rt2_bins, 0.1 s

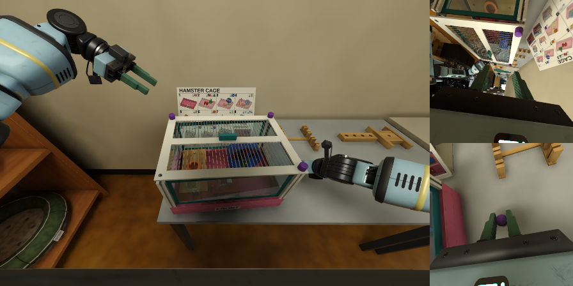R 558 -380 835, 65 0 -76, -1 -100 -1, 21. L 617 206 1166, -9 -79 -61, 99 -12 1, 50. Base. Head 0 45. Camera 176 0 1354, 71 0 -71, 0 -100 0

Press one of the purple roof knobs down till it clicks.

0 131 127 119 128 127 128 255 122 126 128 136 127 116 139 128 128 128 128 128
